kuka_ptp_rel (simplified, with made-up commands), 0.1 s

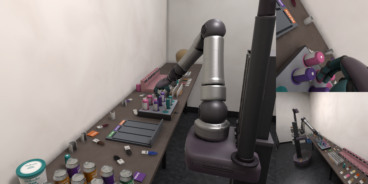R joints 80 27 22 106 49 23 -115, 375 -419 145, 4 -36 -93, 100 6 2, 39, tips 15 20 124, 24 74 126, 6 74 125, -10 40 63, -21 39 58. Torso joints 562. Base. Camera 55 900 642, 33 -89 -33, -94 -34 -3

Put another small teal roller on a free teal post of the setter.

PTP_REL {A1 -1.04, A2 -0.87, A3 1.35, A4 1.71, A5 0.56, A6 -0.54, A7 0.22}
SET_ring({ring_x 0.0, ring_y 0.0, ring_z 1.4})
